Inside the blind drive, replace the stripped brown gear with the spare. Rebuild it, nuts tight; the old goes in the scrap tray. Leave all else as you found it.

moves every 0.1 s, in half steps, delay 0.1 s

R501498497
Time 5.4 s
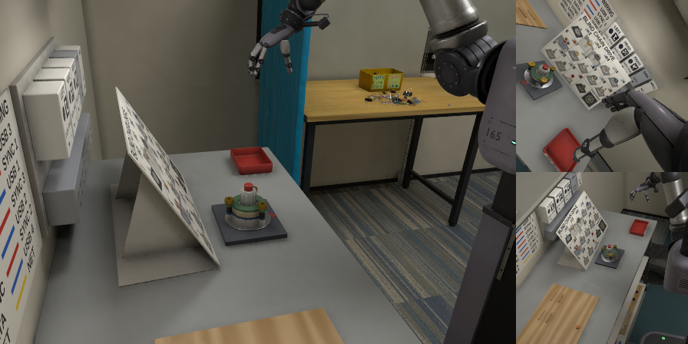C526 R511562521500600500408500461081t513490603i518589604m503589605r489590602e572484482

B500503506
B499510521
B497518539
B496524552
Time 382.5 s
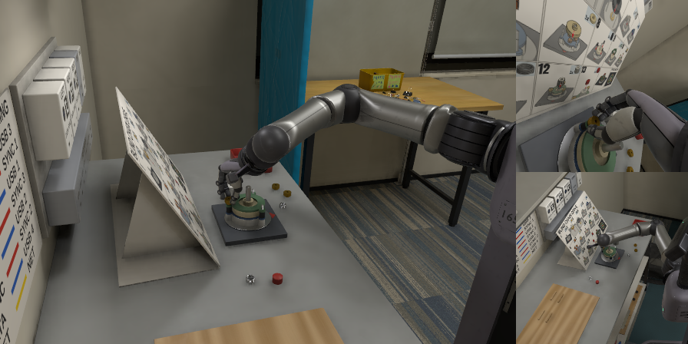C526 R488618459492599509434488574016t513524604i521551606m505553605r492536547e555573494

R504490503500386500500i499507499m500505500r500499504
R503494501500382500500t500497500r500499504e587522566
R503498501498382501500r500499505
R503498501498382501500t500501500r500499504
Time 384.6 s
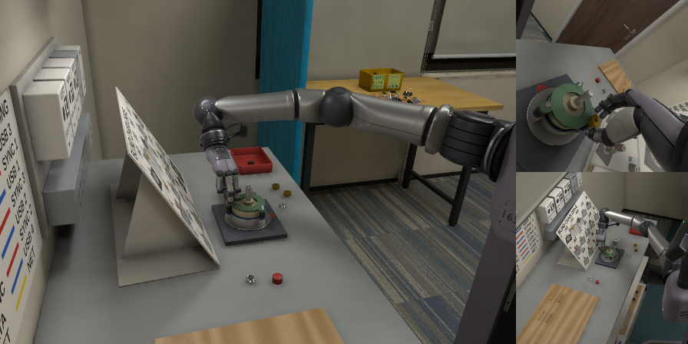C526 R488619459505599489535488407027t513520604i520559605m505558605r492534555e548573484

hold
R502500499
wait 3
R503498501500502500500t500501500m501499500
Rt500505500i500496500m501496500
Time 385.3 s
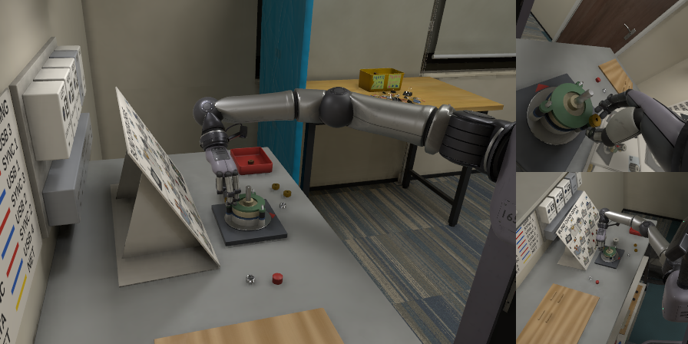C526 R488620459505599489535488407027t513520604i520559605m505558605r492534555e548573484

R504498500498504501500
R504498498t500504500m500495500
R504498498500504500500t500504500i500496500m500495500
R502498499500506500500i500496500m500495500
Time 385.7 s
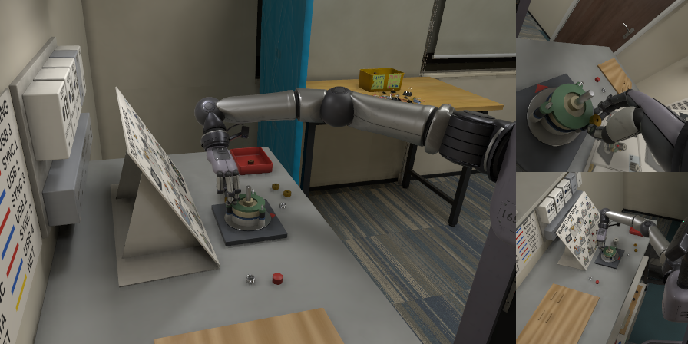C526 R488620459504599488533487407018t513524604i520555605m506554605r492534555e549573485

R502498499500524500500t500502500i500496500m500499500
R502498499500546500500t500499500i500496500m500501500
R504500500500576500500t500505499i499499500m499497499
R504500500500600500500t501514496i499496498m499492497r500500498
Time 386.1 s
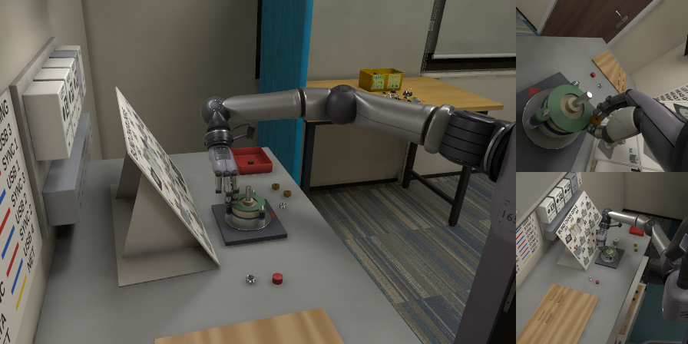C526 R488619459502599488517488402015t513525605i520552605m506553606r492534555e552573490

R506498499500616500500t503521493i498492497m499489496
R505498497498620501500t503520492i498491496m500489495r500500497
R505498497499618503500i498489496
R504496496499612503500r500500498e568510542
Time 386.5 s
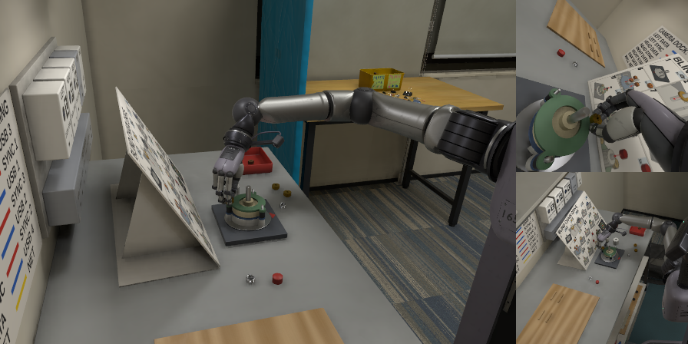C526 R488620459495599490452489413011t512528604i519552605m505551605r492534553e568578505

R504496496499608503500m499489495r500500498
R504496496499606503500t504519493r500500498
R504496494499608503500
R502496495499614503500r500500498
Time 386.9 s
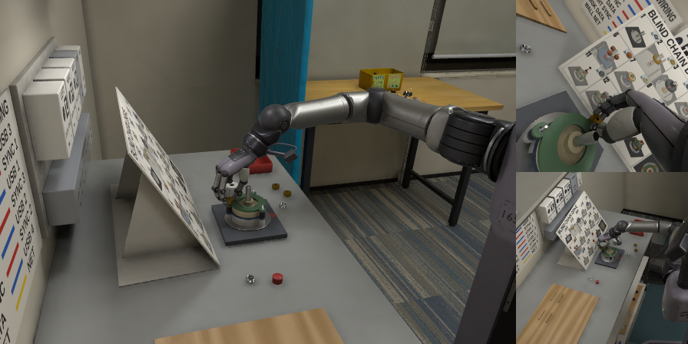C526 R489620459490599495409489459011t512528604i520552605m506551605r492534551e577579511

R501496493499620503500
R499496494501624502500
R499496494501624502500r500501498
R497496495501624502500
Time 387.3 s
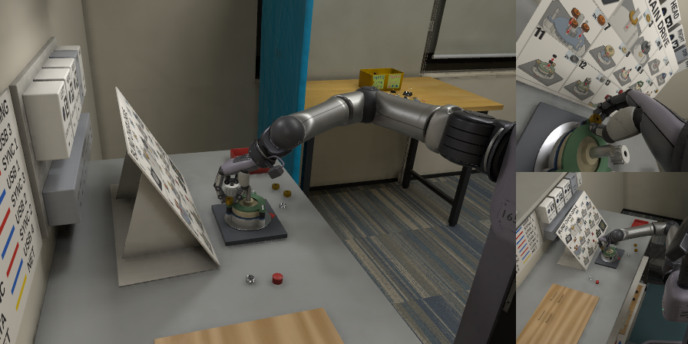C526 R489620459489599503405489527011t512528604i520552605m505551605r492534549e571577507

R498496496504616503500
R498496496503602501500
R498496496504576500500i499490497r499501499
R499496498503544501500
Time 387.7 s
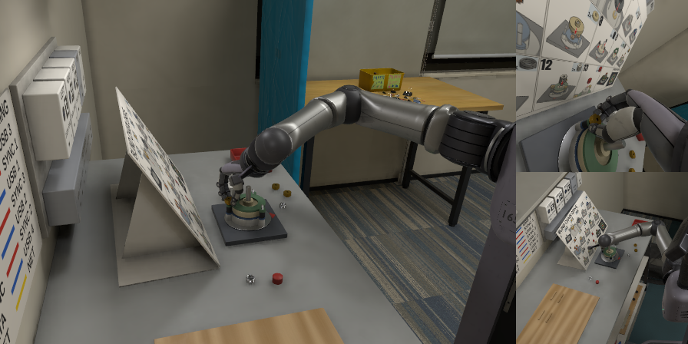C526 R489620459492599509441488580011t512527604i520552605m505550605r492535547e556574495

hold
hold
hold
R499496498t504516494i498493497m499492496
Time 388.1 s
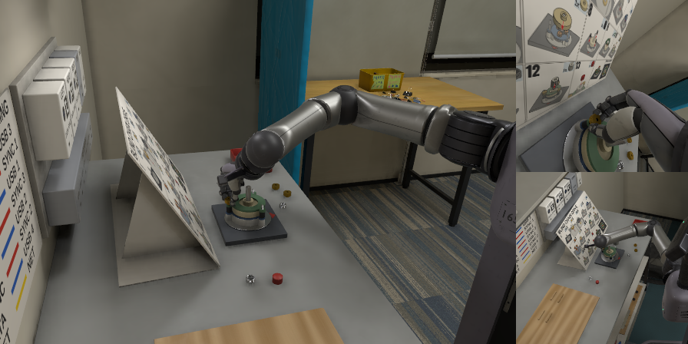C526 R489620459493599511452487587011t512527604i520551605m505550605r491536547e553573491

R499494498502494499500t501506498i499497499m500497499
R499490498502468499500t500499500i500501500m500501500
R502486499500438500500t500498500i501502500m500502500
R504484500500406500500t500498500i501503500m500503500
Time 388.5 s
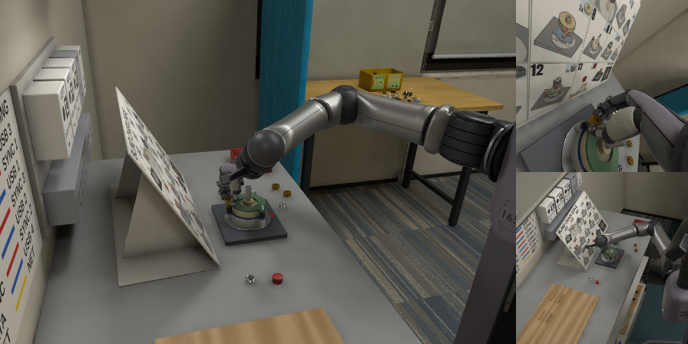C526 R488619459493599510444487582014t512525604i520552605m505551606r491536546e553573492

R505484502500384500500t500497500i500504500m500504500
R504490503500372500500t500495500i500505500m500506500r500499504
R504494503500368500500t501496500
R504498503500372500500r501499504e579516550
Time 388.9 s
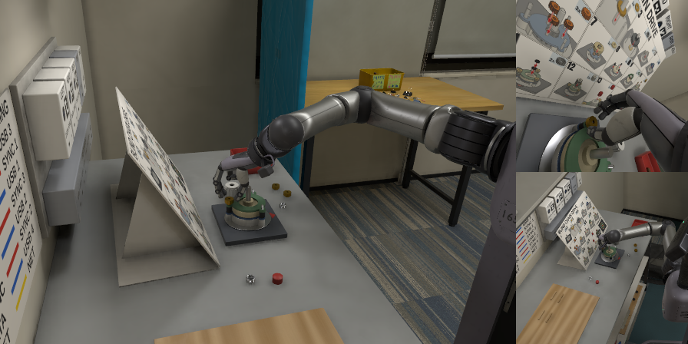C526 R489617459489599503405488528023t512521604i521557605m505557605r491535548e567577504

R501498502498378501500i499501500r501499505
R499498503498386501500
R497498504498390501500r500500504
R498498505498392501500
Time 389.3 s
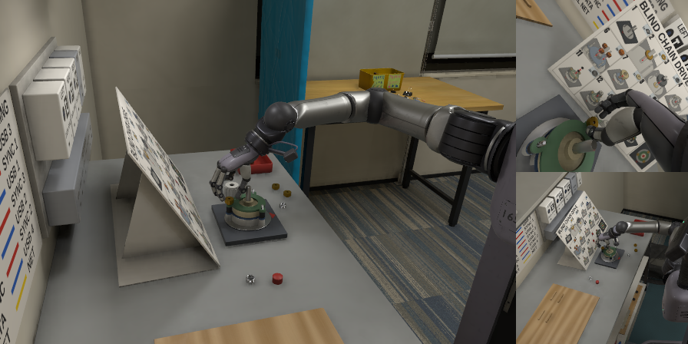C526 R489617459490599496410489458025t513521604i520558605m505559605r492534554e577579511

R497498504496388502500
R497498499498382501500
R496502497496374502500
R498504496496372502500
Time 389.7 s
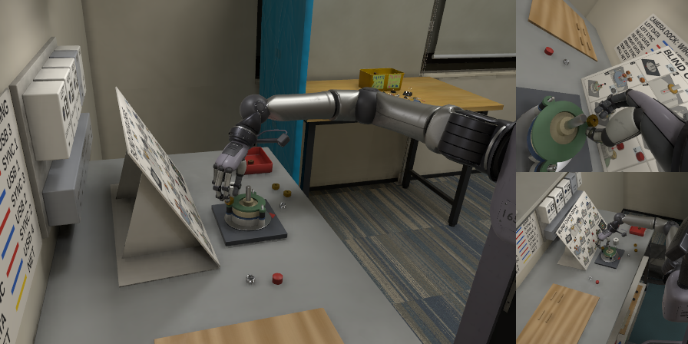C526 R489618460496599490455489411026t513520604i520558605m505559605r492534555e571578507

R498506496496380502500
R498508496498398501500
R500506496498432501500
hold
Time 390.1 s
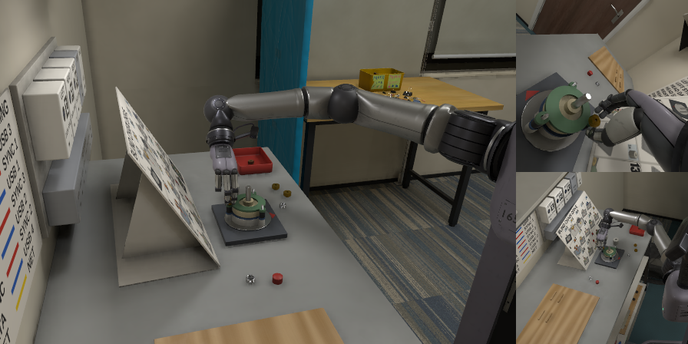C526 R488619459503599487521487403026t513520604i520558605m505559605r492534555e554573492

hold
R502498499503498501500
hold
hold
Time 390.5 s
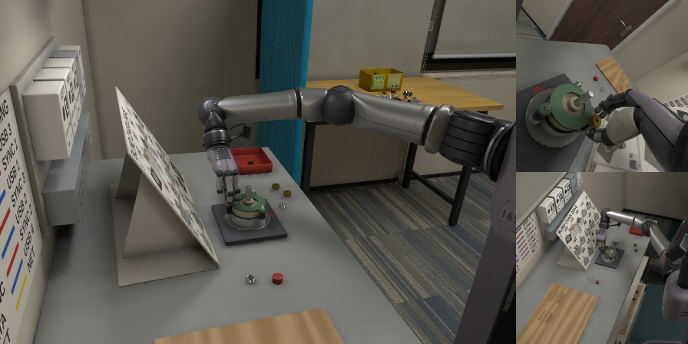C526 R488619459504599488530487406026t513520604i520558605m505559605r492534555e550573487

R502500499500502500500t500504500i500497500m500495500
Ri500496500
R503500501500504500500t500504500m500495500
R502498499t500504500i500496500m500494499
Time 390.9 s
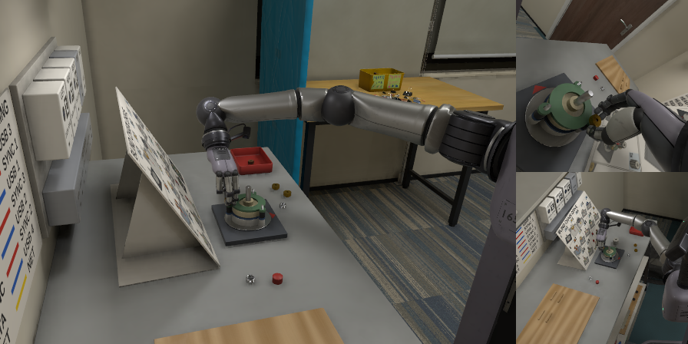C526 R488620459504599488529487405020t513523604i520555605m505554605r492534555e550573487

R502498499500504500500i500496500m500495500
R504498498500506500500t500503500i500496500m500499500
R504498498500524500500t500499500i500496500
R504498500500544500500t500505499i500499500m500496499
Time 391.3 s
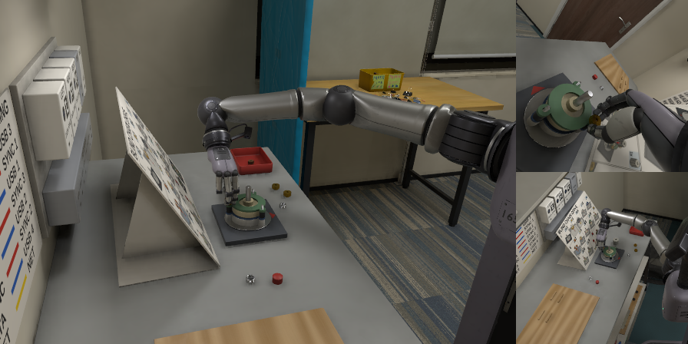C526 R488620459504599488526487404015t513525605i520552605m505552606r492534555e550573488

R504498500500574500500t501513496i499496498m500492497r500500498
R504498500500598500500t502517495i499494498m500491496
R504498500501614502500t502517494i499493497m499490495r500500497
R504498498501618502500t503518494i499492497m499490495
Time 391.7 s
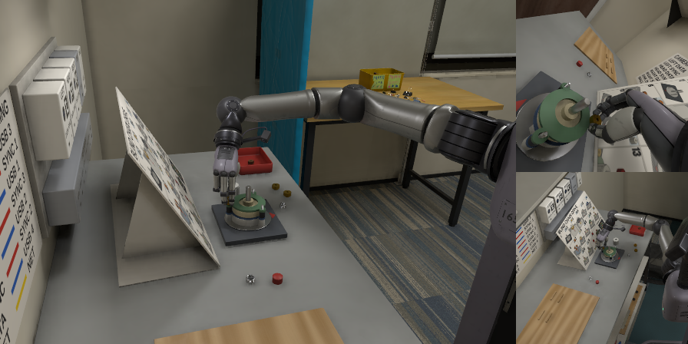C526 R488620459499599488482488402011t512527604i520551605m505551606r492534554e560575499

R505498497499616503500t503518493i498491497m499489495r500500498e582520555
R503498496499610503500r500500498
R503498496499606503500i498491497r500500498
R502496495498604501500
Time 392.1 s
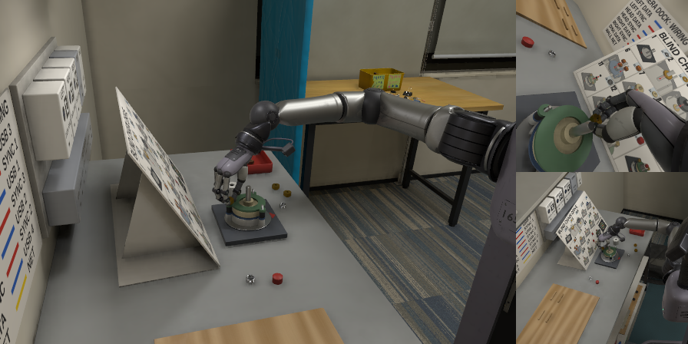C526 R489620459491599493425489435010t513529604i520552605m504550605r492534551e575579510

R502496495496606502500i498490496r500500498
R500496496499612503500
R500496496499618503500
R500496496501622502500r500501498
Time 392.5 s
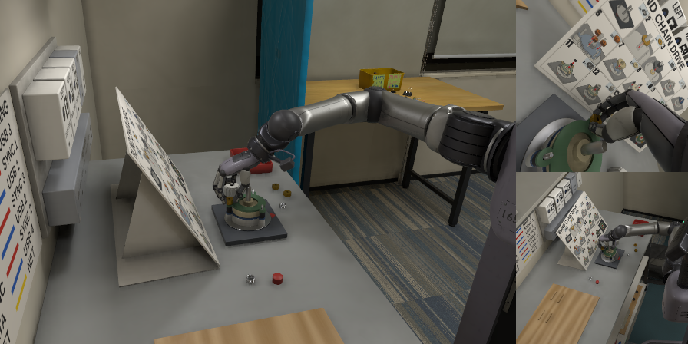C526 R489620459489599499401489493010t513528604i520552605m504550605r492534549e576578510

R498496496501622502500
R498496496503622501500
R498496496503614501500
R499496498503600501500t501518493i499491497m501491496r500501499
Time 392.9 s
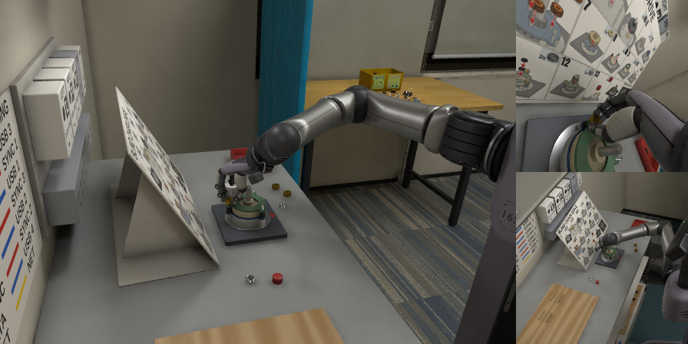C526 R489620459490599507421488560010t513528604i519551605m504550605r492535547e563576502

R499496498503574501500
R502496499502544499500
R502496499
hold
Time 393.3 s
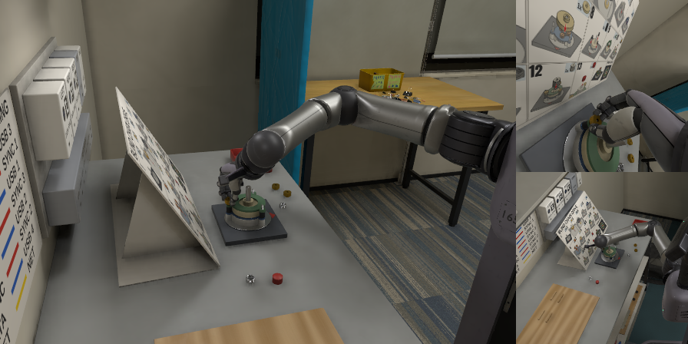C526 R488620459493599511451487586011t511527604i520550604m505550606r492536547e553574491

hold
hold
Rt505518493m499490495
hold
R502494499
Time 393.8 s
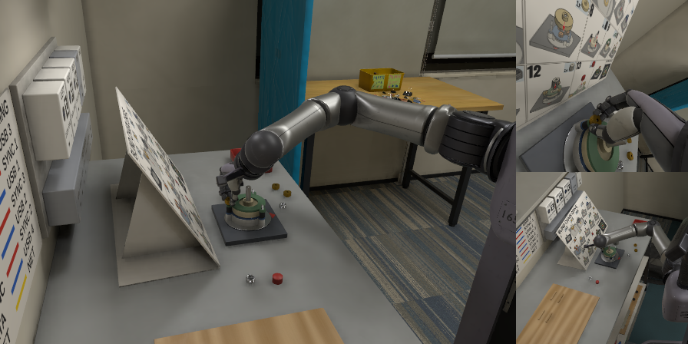C526 R488620459494599511452488587011t511527604i520550604m505550606r492536547e552574491

hold
hold
Rt502510497i499495499m500495498
R502494499501494502500t500501500i500499500m500499500
R503490501501468502500t500499500i500501500m500501500
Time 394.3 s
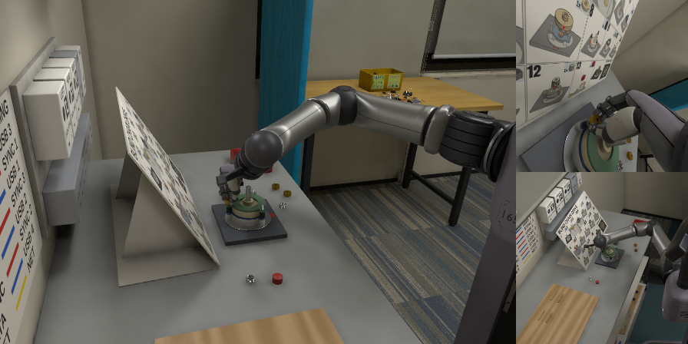C526 R488620459494599511452488587011t513527604i520551605m505550605r492536547e552574491

R503486501500438500500t500498500i500503500m500503500
R503484501500406500500t500497499i500504499m500504499
R504484503500384500500t500495500i500506500m500507500r500499502
R505490502500372500500t500495500m500506500r500499504
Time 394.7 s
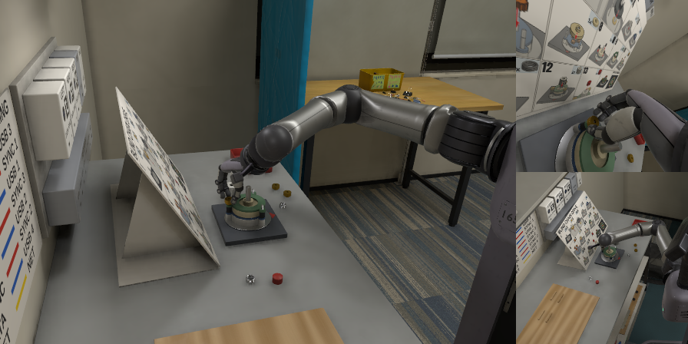C526 R488618459491599509428488569017t512524604i520553605m505553606r492536547e558574497

R505494502500368500500t500497501r500499505
R503498501500372500500m501501500r500499505e579516550
R501498502498378501500i500501500r500499504
R499498503498384501500r500499504
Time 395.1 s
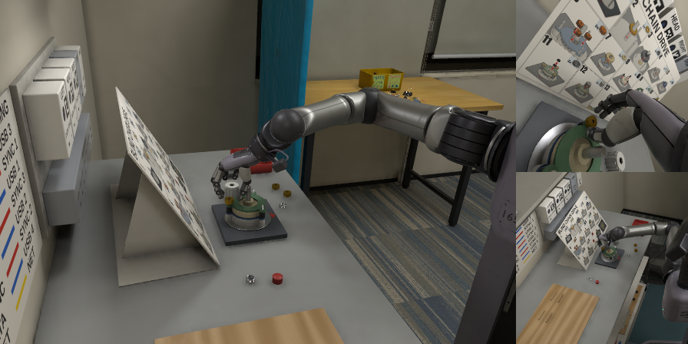C526 R489617459489599501401489500026t512519605i520558605m505559606r492535552e574579509

R499498503496388502500
R497498504496388502500
R496498502496386502500
R497498499498380501500
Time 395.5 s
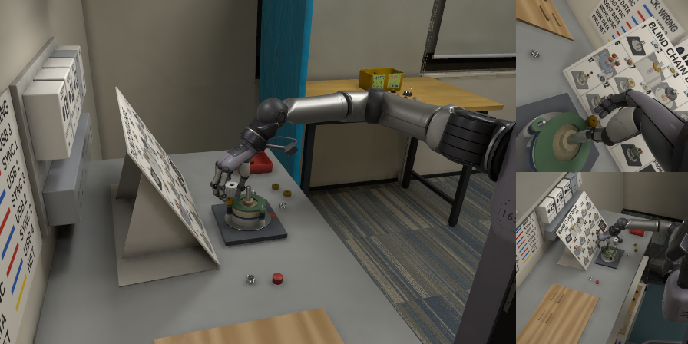C526 R489617459492599493423489437026t512520605i520558605m505559606r492534555e576579510

R496502497498374501500
R498504496498372501500
R498506496496382502500
R498508496496402502500
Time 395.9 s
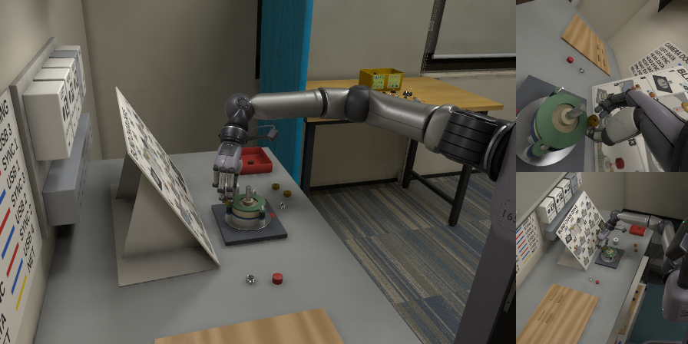C526 R488618460499599489484489402026t512520605i520558605m505559606r492534555e562575501

R500506496498438501500
R501502497500470500500
hold
hold
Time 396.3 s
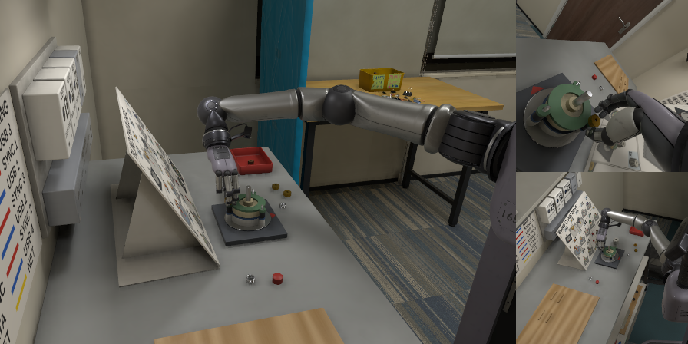C526 R488619459504599487528487405026t512520605i520558605m505559606r492534555e550572487

hold
R502500499
R502500499501500502500
hold
R502500499
